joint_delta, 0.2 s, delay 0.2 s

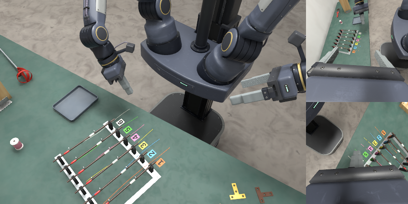R joints -2 31 15 107 5 44 59, 413 -24 932, -9 50 -86, 75 61 28, 0. L joints 37 -6 -4 102 35 88 40, 342 318 1125, 34 -72 -61, -92 -11 -37, 110. Torso joints 487. Camera 788 397 1579, -48 -39 -79, -64 76 1

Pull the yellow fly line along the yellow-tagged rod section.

R380607464391382535517500 L500500500500500501500500
